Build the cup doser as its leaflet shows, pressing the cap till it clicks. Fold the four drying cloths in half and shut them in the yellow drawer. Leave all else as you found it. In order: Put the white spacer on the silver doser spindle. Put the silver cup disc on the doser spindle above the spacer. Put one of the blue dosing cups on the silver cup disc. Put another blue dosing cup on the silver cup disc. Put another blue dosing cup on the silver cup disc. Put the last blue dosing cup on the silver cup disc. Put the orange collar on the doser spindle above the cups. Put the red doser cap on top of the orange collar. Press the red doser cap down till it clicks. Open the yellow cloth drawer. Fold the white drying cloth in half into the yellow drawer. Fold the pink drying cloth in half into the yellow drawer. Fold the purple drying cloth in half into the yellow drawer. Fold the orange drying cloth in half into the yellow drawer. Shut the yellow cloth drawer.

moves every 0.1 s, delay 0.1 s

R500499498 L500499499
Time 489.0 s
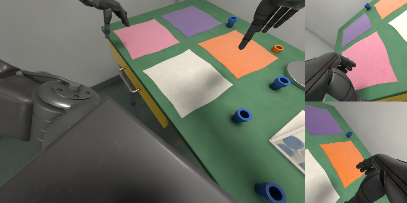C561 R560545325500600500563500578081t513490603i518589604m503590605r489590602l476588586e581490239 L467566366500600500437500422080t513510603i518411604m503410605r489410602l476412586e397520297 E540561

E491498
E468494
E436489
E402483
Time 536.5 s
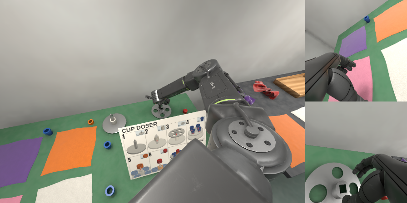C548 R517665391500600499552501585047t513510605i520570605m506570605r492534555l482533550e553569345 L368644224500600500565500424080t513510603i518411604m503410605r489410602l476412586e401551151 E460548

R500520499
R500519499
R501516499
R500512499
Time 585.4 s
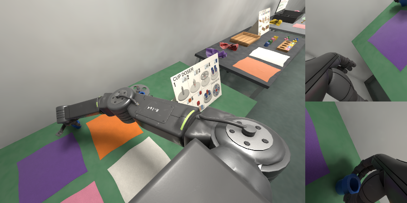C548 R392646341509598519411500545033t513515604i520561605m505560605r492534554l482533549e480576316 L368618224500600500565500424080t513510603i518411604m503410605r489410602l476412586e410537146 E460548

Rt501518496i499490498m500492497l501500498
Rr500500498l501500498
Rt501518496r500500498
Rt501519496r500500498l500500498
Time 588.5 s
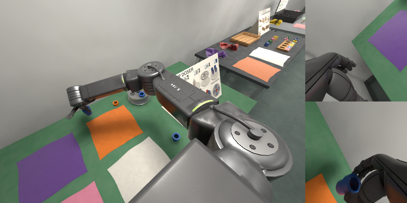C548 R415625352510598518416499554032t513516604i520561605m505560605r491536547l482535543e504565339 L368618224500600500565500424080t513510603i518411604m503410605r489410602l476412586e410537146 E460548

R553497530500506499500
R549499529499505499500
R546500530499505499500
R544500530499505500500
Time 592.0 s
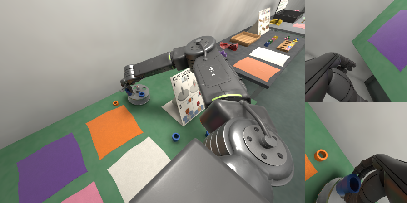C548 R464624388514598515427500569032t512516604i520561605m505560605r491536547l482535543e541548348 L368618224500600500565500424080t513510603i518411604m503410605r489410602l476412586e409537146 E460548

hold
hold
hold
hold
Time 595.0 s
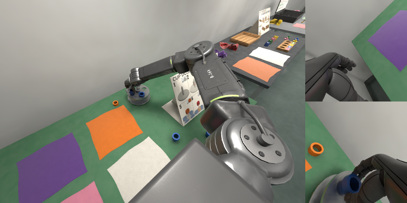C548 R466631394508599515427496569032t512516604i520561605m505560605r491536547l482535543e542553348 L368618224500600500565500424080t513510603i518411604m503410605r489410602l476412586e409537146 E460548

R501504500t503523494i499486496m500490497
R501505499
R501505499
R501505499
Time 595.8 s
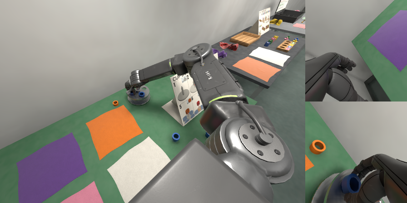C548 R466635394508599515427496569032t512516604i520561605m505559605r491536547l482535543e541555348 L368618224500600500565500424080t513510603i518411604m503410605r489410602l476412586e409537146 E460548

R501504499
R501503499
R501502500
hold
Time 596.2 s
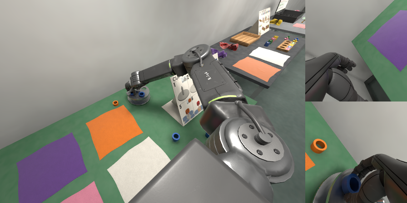C548 R466636394508599515427496569032t512516604i520561605m505559605r491536547l482535543e541556348 L368618224500600500565500424080t513510603i518411604m503410605r489410602l476412586e409537146 E460548

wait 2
Rt502512498i499493499m500495499
Rt500499500i500499500m500499500
Ri500501500m500501500
Rt500499500i500502500m500502500
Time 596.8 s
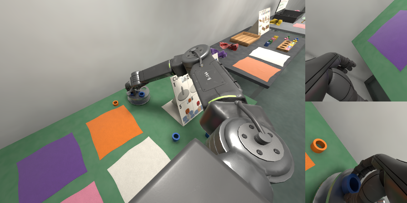C548 R466636394508599515427496569033t512514605i520561605m505560605r491536547l482535543e541556348 L368618224500600500565500424080t513510603i518411604m503410605r489410602l476412586e409537146 E460548

Rt500499500i500502500m500502500
Rt500498500i500503500m500503500
Rt500492500i500508500m500508500r500499503l500499503
Rt501492500i500506500
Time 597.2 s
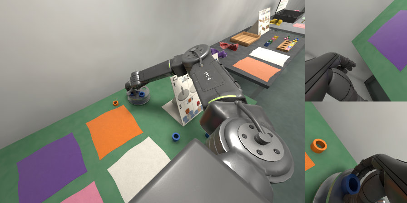C548 R466636394508599515427496569038t512513604i521564605m505563605r491536547l482535543e541556348 L368618224500600500565500424080t513510603i518411604m503410605r489410602l476412586e409537146 E460548

Rr501498504l501499505
Rr500499504
Ri499501500m501501500r500499504l500500502
Rt501500500r500500504l500500501
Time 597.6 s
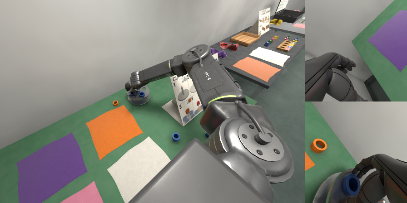C548 R466636394508599515427496569051t512506604i521570605m505570605r492534552l482534548e541556348 L368618224500600500565500424080t513510603i518411604m503410605r489410602l476412586e409537146 E460548

Rr500500502l500500501
Rt501501500r500500501
hold
Rt501502500
R501499499
R501495499t500503500e498494500 L501494499e499497500
R501486499l500499501e498486500 L501486499e499489500
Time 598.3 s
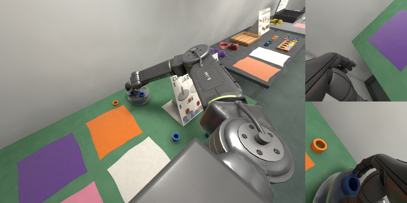C548 R466636394508599515427496569051t513507604i520570605m506570605r492534555l482534549e541556348 L368618224500600500565500424080t513510603i518411604m503410605r489410602l476412586e409537146 E460548

R501477499e498477500 L501477500e499479500
R501471499e499473500 L501471500e499474501
R501470500t499500500e498472500 L501471499e499472501
R501475500l501500500e498476500 L501475499e499476501
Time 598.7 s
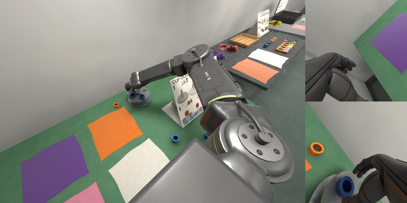C548 R466637394508599515427496569049t513509604i520570605m506570605r492534555l482533550e541555348 L368618224500600500565500424080t513510603i518411604m503410605r489410602l476412586e409536146 E460548

R501484500e498484500 L501484499
L501492500
hold
hold
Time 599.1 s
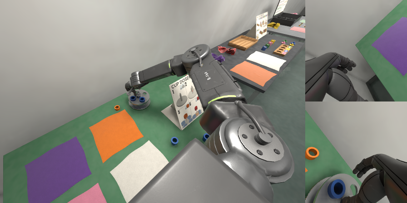C548 R466637394508599515427496569049t512509604i520570605m506570605r492534555l482533550e541556348 L368619223500600500565500424080t513510603i518411604m503410605r489410602l476412586e409537146 E460548

hold
R502497493t500498500i500501500m500502500
R504495486t500495500i500504500m500505500
R506492478m500504500
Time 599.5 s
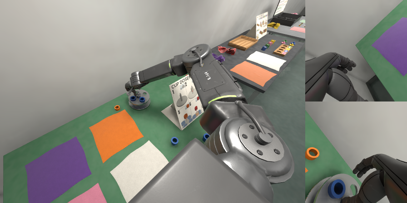C548 R467636393508599515427496569051t512508604i520571605m506571605r492534555l482533550e541556348 L368618223500600500565500424080t513510603i518411604m503410605r489410602l476412586e409537146 E460548

R508492473499502500500
R510494470499506500500
R512497470498512500500
R512498471498515500500
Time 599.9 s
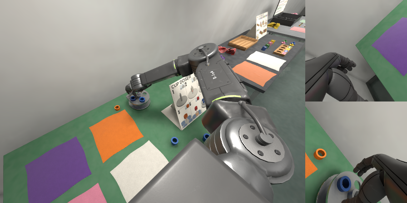C548 R469634384509599514430496571058t512504604i520574605m506574605r492534555l482533550e546555348 L368618224500600500565500424080t513510603i518411604m503410605r489410602l476412586e409537146 E460548

R513499473498517500500
R513500474498517500500
R513500476498517500500
R512501479498517500500
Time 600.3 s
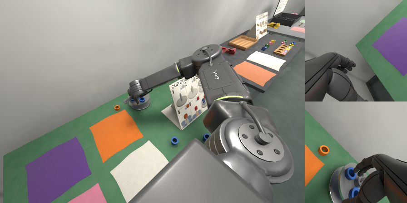C548 R473634376511599510445497583058t512504604i520574605m506574605r492534555l482533550e549556347 L368618224500600500565500424080t513510603i518411604m503410605r489410602l476412586e409537146 E460548

R512501481498517500500
R511502484498516500500
R510502487499515499500
R508502491499512499500
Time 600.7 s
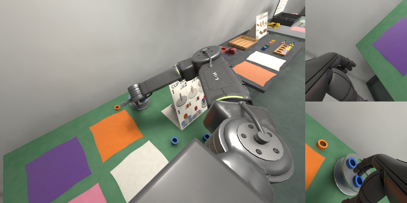C548 R477635370512599506462499592058t512504604i520574605m506574605r492534555l482533550e549557347 L368618224500600500565500424080t513510603i518411604m503410605r489410602l476412586e409537146 E460548

R507501494499509500500
R505500497499506500500
hold
hold
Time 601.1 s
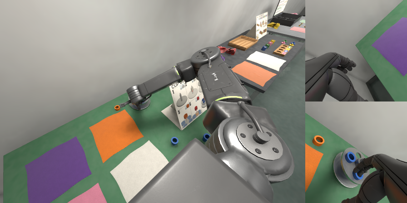C548 R479635368513599504471500596058t512504604i520574605m506574605r492534555l482533550e548557348 L368618224500600500565500424080t513510603i518411604m503410605r489410602l476412586e409537146 E460548

hold
hold
B493499500
B482499500
B469498500
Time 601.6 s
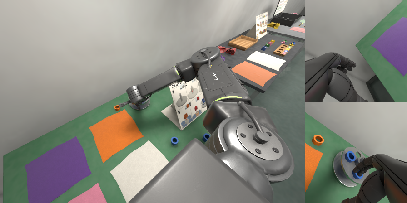C548 R479635367513599503472501596058t512504604i520574605m506574605r492534555l482533550e549557347 L368619223500600500565500424080t513510603i518411604m503410605r489410602l476412586e410537145 E460548

B458497500
B449496499
B442496499
B437495500
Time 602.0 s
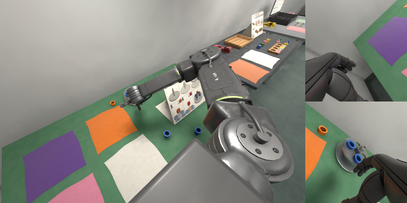C548 R479635367513599504472500596058t512504604i520574605m506574605r492534555l482533550e549557347 L369618223500600500565500424080t513510603i518411604m503410605r489410602l476412586e411536145 E460548

B436495500
R500500500 B438495499
B442496499
B448496500
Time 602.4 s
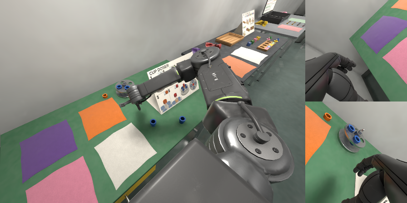C548 R479635368513599503472500596058t512504604i520574605m506574605r492534555l482533550e548557348 L368618224500600500565500424080t513510603i518411604m503410605r489410602l476412586e409537147 E460548

B457497500
B469498500
B482499500
hold
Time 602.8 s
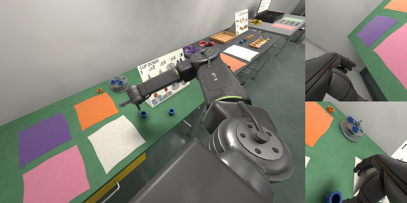C548 R478635368513599504472500596058t512504604i520574605m506574605r492534555l482533550e548558348 L367618224500600500565500424080t513510603i518411604m503410605r489410602l476412586e409537147 E460548

hold
hold
hold
hold
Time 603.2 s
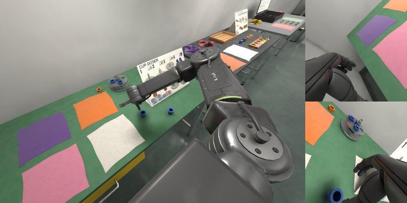C548 R479635367513599503472501596058t512504604i520574605m506574605r492534555l482533550e549557347 L368619224500600500565500424080t513510603i518411604m503410605r489410602l476412586e410537146 E460548

hold
hold
hold
R503504502t501502500i500499500m500499500
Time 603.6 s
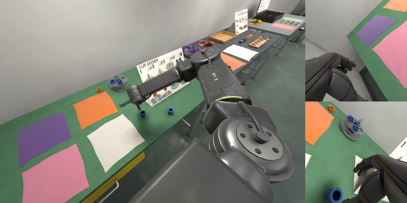C548 R479635368513599504472500596058t512504604i520574605m506574605r492534555l482533550e548557348 L368618224500600500565500424080t513510603i518411604m503410605r489410602l476412586e409537147 E460548

R506508502t501504500m500498500
R511514503t501512500i500495500m500494499r500500499l500500499
R513519503t500500501i500499500m500499500r500500501l500500501
R513524504t500497500l500500501
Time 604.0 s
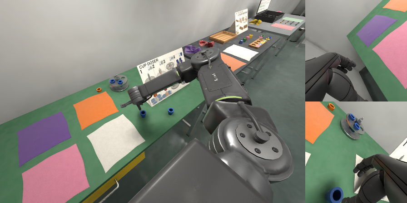C548 R480637368513599503472500596054t513507604i520573605m506573605r492534555l482533550e549558347 L368618224500600500565500424080t513510603i518411604m503410605r489410602l476412586e410537146 E460548

R512528504
R509531503501499500500
R507531502r500500499
R504530500
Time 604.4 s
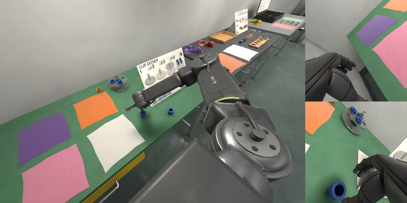C548 R484646370513599504472500596054t513506605i520572605m506572605r492534556l482533550e550562347 L368618224500600500565500424080t513510603i518411604m503410605r489410602l476412586e409537146 E460548

R502528499500500500500
R501523499
R501517500
R501510499
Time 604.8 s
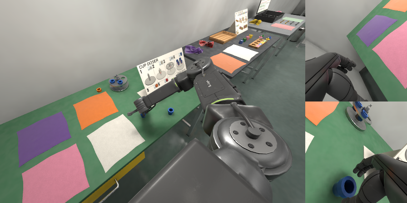C548 R484656370514599504472500596054t513506604i520572605m506572605r492533555l482533550e547567347 L368618224500600500565500424080t513510603i518411604m503410605r489410602l476412586e409537146 E460548

hold
hold
hold
R501500500t500503500i500498500m500497500
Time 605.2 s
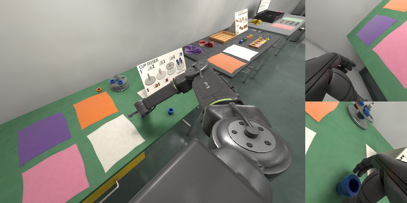C548 R484658370514599504472500596054t513506604i520572605m506572605r492533555l482533550e546569346 L368618224500600500565500424080t513510603i518411604m503410605r489410602l476412586e409537146 E460548

Rt500505500i500495500m500495500
Rt500505500m500495500
Rt500505500i500495500m500495500
Rt500504500i500495500m500495500
Rt500504500i500495500m500495500
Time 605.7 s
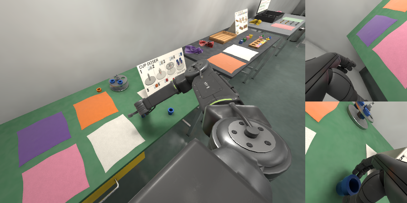C548 R484658370514599504472500596045t513511605i520568605m506568606r492533555l482533550e546569346 L368618224500600500565500424080t513510603i518411604m503410605r489410602l476412586e409537146 E460548

Rt500504500i500495500m500494500
Rt500504500i500495500m500494500
Rt500501500i500499500m500499500
Rt500510498i500496499m500496498l500500499
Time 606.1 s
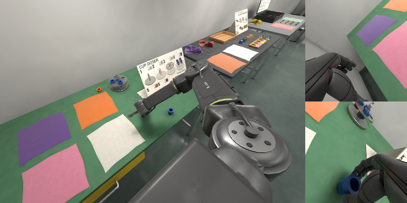C548 R484658370514599504472500596036t513513605i520562606m506561606r492533555l482533550e546569346 L368618224500600500565500424080t513510603i518411604m503410605r489410602l476412586e409537146 E460548

Rt501520496i499492498m499492497r500500498l500500498
Rt502525493i499489497m499489496l501500498
Rt502524494r500500497l501500498
Rt501521495i499489498l501500498
